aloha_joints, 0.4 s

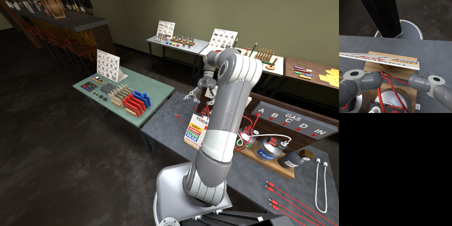R joints 32 39 15 77 -54 132 -113, 490 -181 1123, -58 25 -77, 60 77 -21, 36, tips 0 -31 158, 30 125 157, 0 29 160, -30 125 157. Torso joints 804. Base. Camera 15 141 1668, 62 -12 -77, -19 -98 0
[0.567, 0.679, 0.262, 1.348, -0.941, 2.296, -1.969, 0.24, 0.000, -0.031, 0.158, 0.030, 0.125, 0.157, 0.000, 0.029, 0.160, -0.030, 0.125, 0.157, 0.804, 0.000, 0.000, 0.000]

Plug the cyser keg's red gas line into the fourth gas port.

[0.240, 0.953, 0.204, 1.026, -1.368, 2.477, -2.278, 0.23, 0.000, -0.030, 0.158, 0.030, 0.125, 0.157, 0.000, 0.029, 0.160, -0.030, 0.126, 0.156, 0.804, 0.000, 0.000, 0.000]
